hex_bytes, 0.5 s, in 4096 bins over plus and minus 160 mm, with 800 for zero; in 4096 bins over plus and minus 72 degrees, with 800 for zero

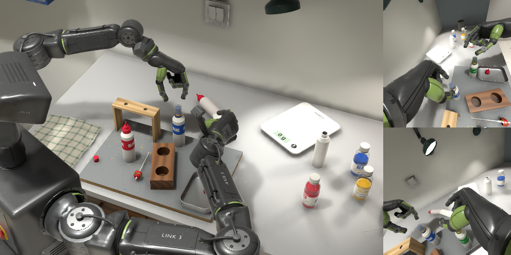R 59 966 1108, -35 45 82, 89 -11 44, 23, tips 15 20 124, 15 74 126, 6 44 74, -10 40 66, -22 39 59. L -48 981 1221, 9 92 -38, -99 3 -16, 21, tips 15 -21 124, 15 -73 126, 6 -43 74, -10 -40 66, -21 -39 60. Base. Camera 1187, 0 67 74, 100 0 0

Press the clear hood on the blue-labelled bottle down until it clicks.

800800800800800800C068008008008008008008008008008008008008008008007FD8B78AC81867F815C6A800800800800800800800800800800800800800800800800800800
